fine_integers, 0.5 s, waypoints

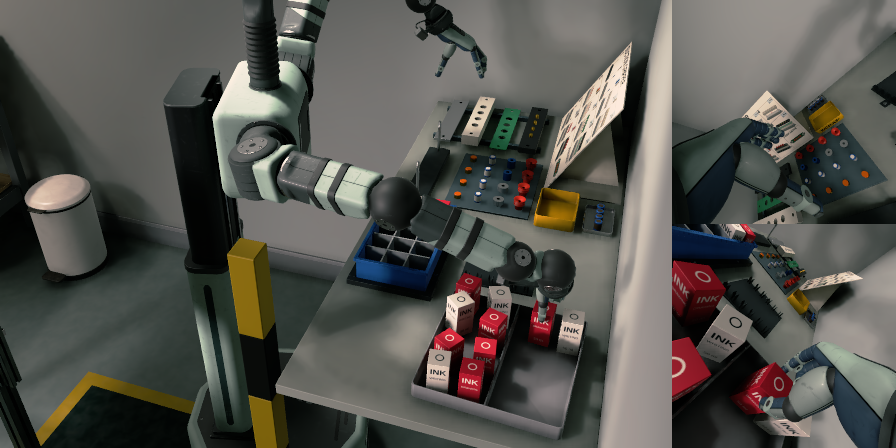R 628 -297 90, -1 1 -100, 33 94 1, 22, tips 13 15 105, 13 63 105, 5 36 54, -8 35 48. L 469 226 344, 0 0 -100, -100 0 0, 81, tips 13 10 103, 18 -89 104, 3 -89 105, -11 -90 102. Base. Camera 359 -1401 1076, -10 81 -58, 99 10 -3
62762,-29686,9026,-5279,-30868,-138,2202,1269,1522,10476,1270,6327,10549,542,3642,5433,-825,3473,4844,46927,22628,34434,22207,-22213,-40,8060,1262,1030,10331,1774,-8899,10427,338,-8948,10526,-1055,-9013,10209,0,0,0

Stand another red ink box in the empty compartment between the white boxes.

62158,-29001,19135,-5287,-30880,-132,667,1364,3442,9961,1486,4443,10048,541,3744,5368,-823,3498,4819,46893,22644,34450,22201,-22208,-14,8060,1259,1028,10332,1776,-8899,10427,338,-8948,10526,-1057,-9014,10209,7,-3,-1
